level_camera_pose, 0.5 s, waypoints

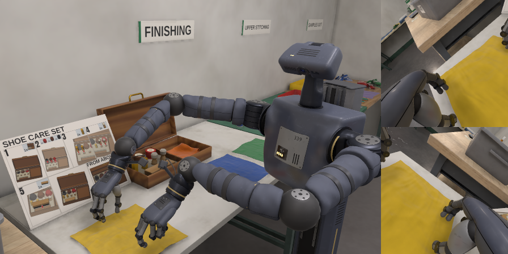R -247 639 958, 6 100 -7, -59 -3 -81, 50, tips 15 15 125, 24 80 125, 6 79 125, -10 40 66, -22 39 59. L -90 616 813, -7 100 4, 75 2 66, 50, tips 15 -14 125, 24 -80 125, 6 -80 125, -10 -40 66, -21 -39 59. Base. Camera 680, 1 33 94, 100 -3 0
R438660490506600493441497419050t500500500i500500500m500500500r500500500l500500500 L478654453493600504575502566050t500500500i500500500m500500500r500500500l500500500 B500500500

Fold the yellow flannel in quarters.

R438666489506600493441497419050l501501500 L475666456493600504575503566050t500501499l500500499
